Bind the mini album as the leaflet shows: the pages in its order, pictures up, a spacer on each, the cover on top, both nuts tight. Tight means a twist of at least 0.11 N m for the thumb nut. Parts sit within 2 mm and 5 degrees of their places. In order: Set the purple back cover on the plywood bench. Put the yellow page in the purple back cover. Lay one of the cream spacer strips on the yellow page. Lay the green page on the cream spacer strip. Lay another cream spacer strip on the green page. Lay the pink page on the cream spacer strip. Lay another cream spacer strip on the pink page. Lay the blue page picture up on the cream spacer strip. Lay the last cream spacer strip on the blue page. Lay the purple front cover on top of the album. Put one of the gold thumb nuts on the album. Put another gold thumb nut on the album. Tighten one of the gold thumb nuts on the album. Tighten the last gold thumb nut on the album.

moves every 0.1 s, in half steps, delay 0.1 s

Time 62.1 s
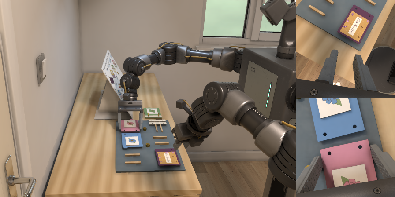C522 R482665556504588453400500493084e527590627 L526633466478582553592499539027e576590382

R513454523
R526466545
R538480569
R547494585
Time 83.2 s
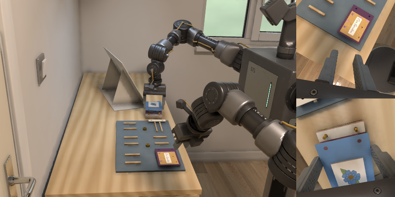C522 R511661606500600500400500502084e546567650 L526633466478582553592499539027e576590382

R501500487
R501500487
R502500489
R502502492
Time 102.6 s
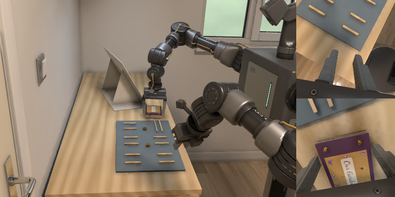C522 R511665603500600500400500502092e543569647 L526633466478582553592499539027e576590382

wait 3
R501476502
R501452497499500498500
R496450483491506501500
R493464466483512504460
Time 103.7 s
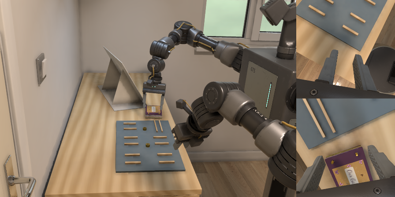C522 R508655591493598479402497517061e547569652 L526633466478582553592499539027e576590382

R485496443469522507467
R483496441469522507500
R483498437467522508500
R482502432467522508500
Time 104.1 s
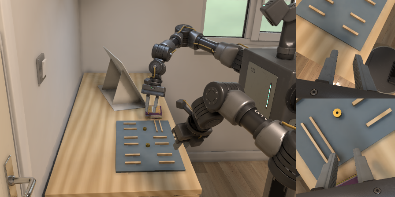C522 R504655578483590460406497534028e549575655 L526633466478582553592499539027e576590382

R480510422473518507500
R477516414479514505500
R479518424488508504500
R487518446
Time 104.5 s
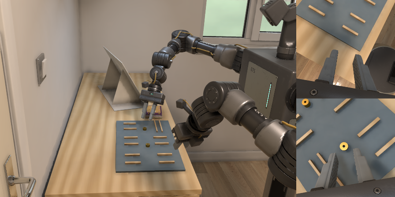C522 R499658561475582449410500543028e543581650 L526633466478582553592499539027e576590382

R494512470e481502479
Re493496490
hold
hold
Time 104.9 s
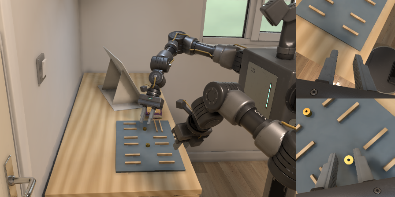C522 R499659558475582449410500544028e541581647 L526633466478582553592499539027e576590382

R498514501
R498530504
R499534503
R498528501
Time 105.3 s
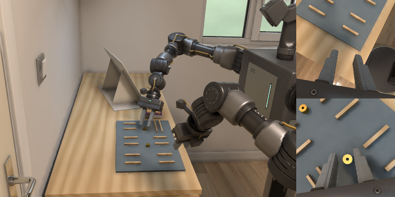C522 R498664559475582449410500544028e540584647 L526633466478582553592499539027e576590382

R500516500
hold
hold
R500500500500500500486
hold
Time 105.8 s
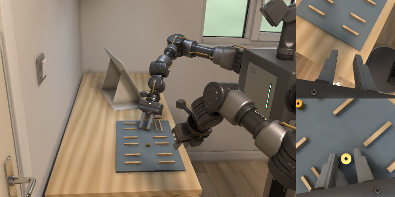C522 R498666559475582449410500543028e540585647 L526633466478582553592499539027e576590382

hold
hold
hold
R502500499500500500497
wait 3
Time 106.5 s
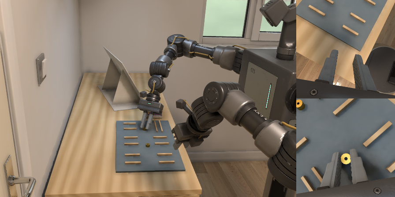C522 R498666559475582448410500543017e540585647 L526633466478582553592499539027e576590382

R501474502
R500452507
R505448528500504500500
R510462556500510500500
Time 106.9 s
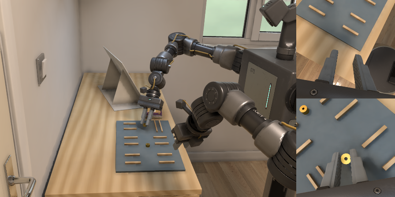C522 R499659561474582449410500544017e542581650 L526633466478582553592499539027e576590382

R513478586499514498500e561490563
R516492603499516498500e573498571
R517502605500516500500
R517504598500514500500
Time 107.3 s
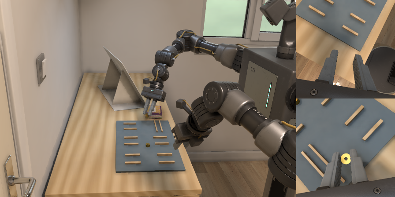C522 R502656581469582451416500554017e557581664 L526633467478582553592499539027e576589382

R514506583500510500500
R512506570500506500500
R510508556
R509508548
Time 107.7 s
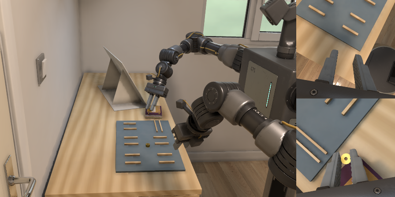C522 R505657596467582453419500558017e570584672 L526633466478582553592499539027e576590382

R505506528
hold
hold
hold
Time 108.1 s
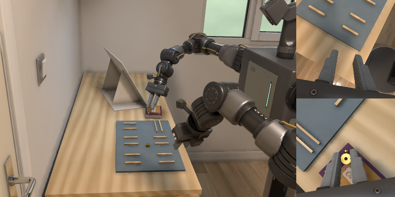C522 R505658600467582453419500558017e573585673 L526633466478582553592499539027e576590382

hold
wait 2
R499500498
R497500495
R495502493
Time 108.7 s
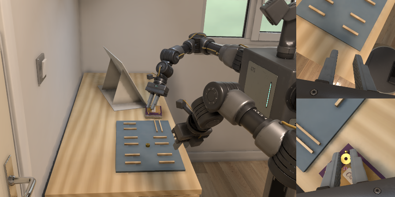C522 R505658599467582453419500558017e572585673 L526633466478582553592499539027e576590382

R494502492
R494502492
R495502493
R495502493
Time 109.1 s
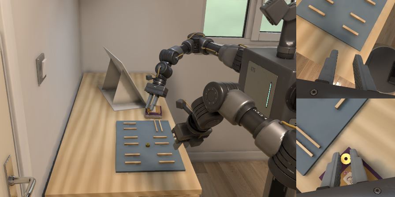C522 R504659598467582453419500558017e570585672 L526633466478582553592499539027e576590382

R495502493500502500500
R495504493
R499506496
R502508499
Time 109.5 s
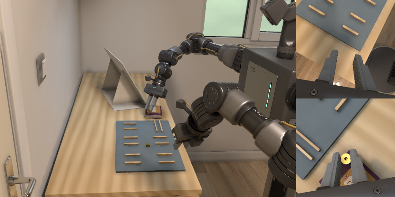C522 R503660597466582453419500559017e569585671 L526633466478582553592499539027e576590382

R501510502
R500510500
R500508500
R500506500
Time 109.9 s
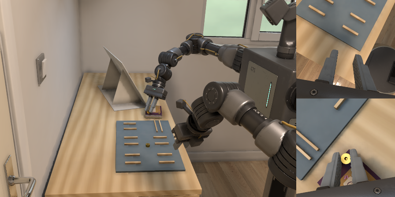C522 R503661597466582453419500559017e569586671 L526633466478582553592499539027e576590382

R500504500
R500500500
hold
hold
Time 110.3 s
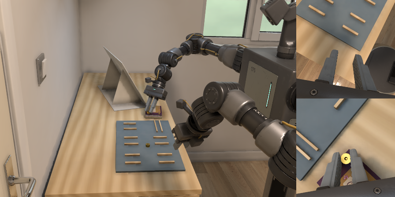C522 R503661597466582453419500559016e569586671 L526633466478582553592499539027e576590382

hold
hold
hold
R500500500500500500512
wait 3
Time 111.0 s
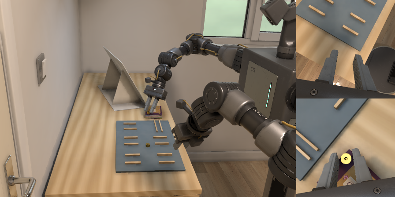C522 R503661597466582453419500559028e569586671 L526633466478582553592499539027e576590382

hold
hold
R502486499
R502462496
R499456474500498500500
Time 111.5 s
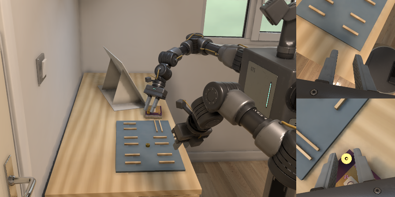C522 R503658596466582453419500559028e569585671 L526633466478582553592499539027e576590382

R498474438502494499500
R498494406502490499500
R498502392500490500500
R499506386500488500500e418486435
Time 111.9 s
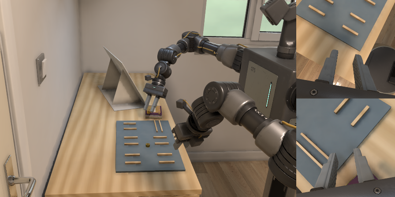C522 R503655580469582452416500554028e557582663 L526633466478582553592499539027e576590382

R500506384500488500500e417486426
R499504386498490501500e424492422
R499506386498490501500e428496414
R498506385500490500500
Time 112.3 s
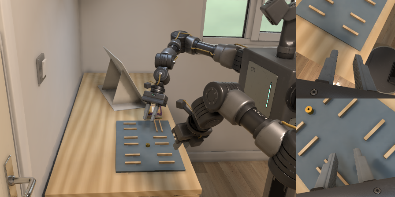C522 R502657555473582449412500547028e540580647 L526633466478582553592499539027e576590382

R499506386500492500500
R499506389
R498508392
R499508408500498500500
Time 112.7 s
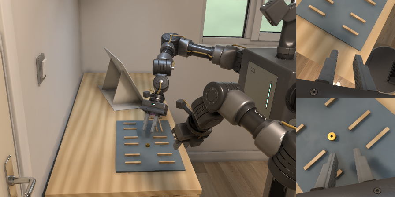C522 R501658532475582449410500544028e527581626 L526633466478582553592499539027e576590382

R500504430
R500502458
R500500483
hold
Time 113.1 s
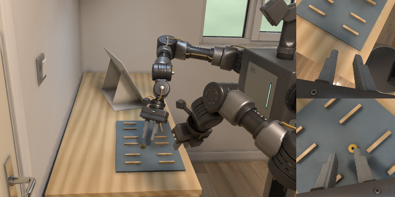C522 R501659521476582448410500543028e524582616 L526633466478582553592499539027e576590382

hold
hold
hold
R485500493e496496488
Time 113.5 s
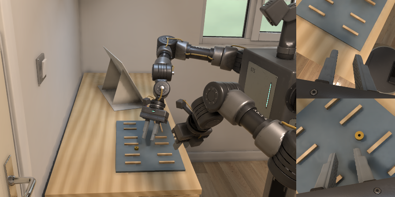C522 R501659521475582448410500543028e524582616 L526633466478582553592499539027e576590382

R471500486e495496482
R462500480e494496477
R461502479
R465498481
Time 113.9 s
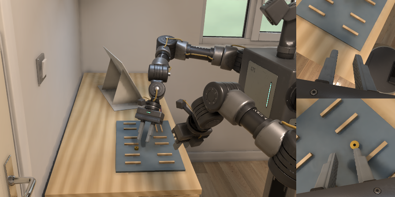C522 R494659518476582448410501543028e522581611 L526633466478582553592499539027e576590382

R475498485
R485500493
R496500498
hold
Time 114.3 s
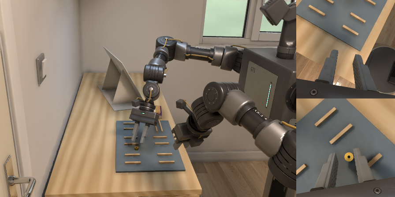C522 R490659516476582448410501543028e522582609 L526633466478582553592499539027e576590382

hold
R495514496
R491530494499502503500
R495534496
R499528498500500500500
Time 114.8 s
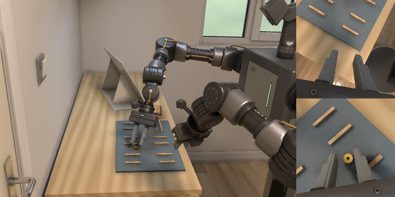C522 R489663515474582448410500544028e521585607 L526633466478582553592499539027e576590382

R500516500
hold
hold
R500498500500500500485
